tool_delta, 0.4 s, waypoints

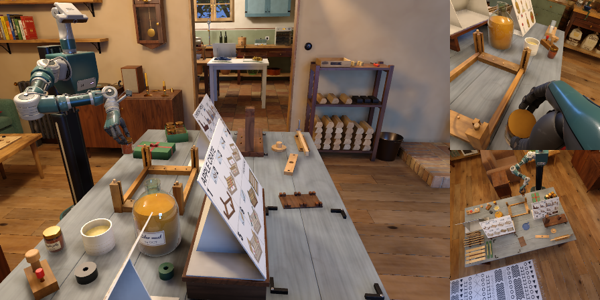R -454 488 1260, 41 91 -4, -8 -1 -100, 42, tips 15 18 124, 24 74 125, 6 75 125, -10 43 56, -22 41 51. Base. Camera 656, -1 40 92, 100 1 0

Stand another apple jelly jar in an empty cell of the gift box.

R519400507512500476485t503521496i499489498m500490497r500500500l500500500 B500500500
